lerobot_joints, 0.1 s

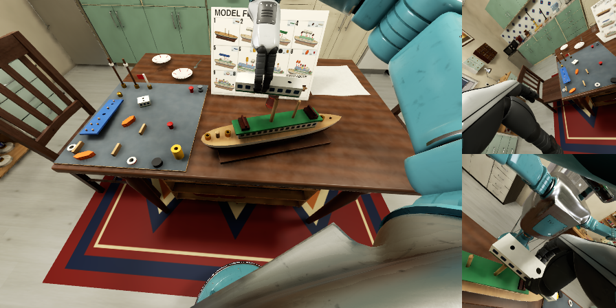R joints 119 42 -88 73 134 -115 -101, 502 -255 225, 0 1 -100, -84 55 0, 38, tips 15 20 124, 23 73 125, 6 73 125. L joints 143 73 -66 107 98 -113 36, 417 380 400, 0 0 -100, -100 0 0, 96, tips 15 12 123, 21 -106 124, 4 -106 125. Torso joints 158. Base. Head -26 54. Camera 203 -31 439, 52 -25 -81, -43 -90 0
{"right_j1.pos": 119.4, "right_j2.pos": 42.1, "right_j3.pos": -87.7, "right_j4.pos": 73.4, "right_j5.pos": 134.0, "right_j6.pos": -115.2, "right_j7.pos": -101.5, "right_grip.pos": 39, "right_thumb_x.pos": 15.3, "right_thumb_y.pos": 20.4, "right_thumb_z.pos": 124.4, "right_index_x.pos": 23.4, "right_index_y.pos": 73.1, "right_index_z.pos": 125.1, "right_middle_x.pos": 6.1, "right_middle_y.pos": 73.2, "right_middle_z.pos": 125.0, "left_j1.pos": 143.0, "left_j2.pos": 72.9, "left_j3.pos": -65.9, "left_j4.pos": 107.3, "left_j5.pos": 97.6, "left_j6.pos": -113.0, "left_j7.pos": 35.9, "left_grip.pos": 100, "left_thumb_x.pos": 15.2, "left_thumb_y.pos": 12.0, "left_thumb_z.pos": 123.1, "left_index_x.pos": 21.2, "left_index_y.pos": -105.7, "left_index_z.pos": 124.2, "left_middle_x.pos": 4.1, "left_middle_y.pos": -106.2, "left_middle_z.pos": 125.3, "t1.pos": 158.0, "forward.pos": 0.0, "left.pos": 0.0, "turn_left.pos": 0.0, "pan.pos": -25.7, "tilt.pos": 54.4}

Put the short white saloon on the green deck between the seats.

{"right_j1.pos": 127.3, "right_j2.pos": 43.2, "right_j3.pos": -102.1, "right_j4.pos": 75.4, "right_j5.pos": 137.6, "right_j6.pos": -115.6, "right_j7.pos": -115.6, "right_grip.pos": 24, "right_thumb_x.pos": 17.8, "right_thumb_y.pos": 52.9, "right_thumb_z.pos": 113.8, "right_index_x.pos": 21.8, "right_index_y.pos": 55.5, "right_index_z.pos": 120.5, "right_middle_x.pos": 5.6, "right_middle_y.pos": 56.6, "right_middle_z.pos": 119.3, "left_j1.pos": 143.0, "left_j2.pos": 72.9, "left_j3.pos": -65.9, "left_j4.pos": 107.3, "left_j5.pos": 97.6, "left_j6.pos": -113.1, "left_j7.pos": 35.9, "left_grip.pos": 100, "left_thumb_x.pos": 15.2, "left_thumb_y.pos": 12.0, "left_thumb_z.pos": 123.1, "left_index_x.pos": 21.2, "left_index_y.pos": -105.7, "left_index_z.pos": 124.2, "left_middle_x.pos": 4.1, "left_middle_y.pos": -106.2, "left_middle_z.pos": 125.3, "t1.pos": 157.6, "forward.pos": 0.0, "left.pos": 0.0, "turn_left.pos": 0.0, "pan.pos": -25.6, "tilt.pos": 54.4}
